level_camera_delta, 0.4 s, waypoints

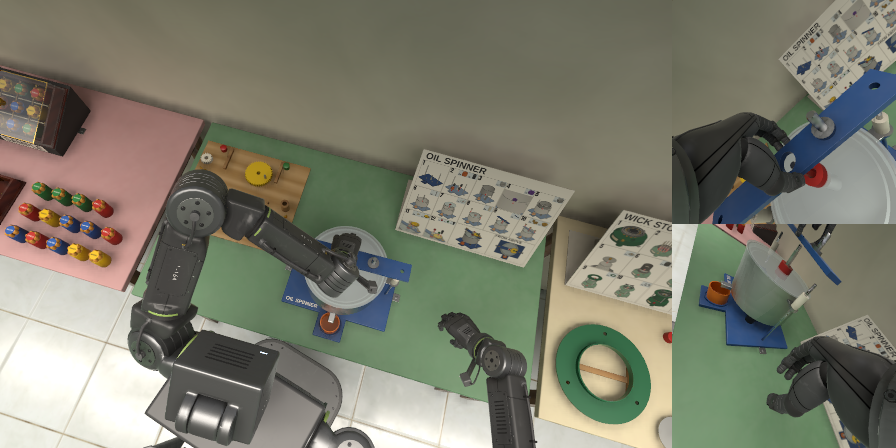R 326 1087 117, 0 100 0, -51 0 86, 28, tips 13 19 104, 18 60 106, 3 60 105, -11 60 102, -23 62 92. L 67 973 290, 0 100 0, -28 0 -96, 38, tips 14 -14 105, 20 -64 105, 6 -64 105, -9 -36 47, -18 -35 43. Base. Camera 2055, 3 93 36, 100 -3 0

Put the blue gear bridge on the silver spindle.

R500500500t500500500i500500500m500500500r500500500l499501500 L498522501500502500485t503467489i498517496m499516495r500501500l500500500 B500500500
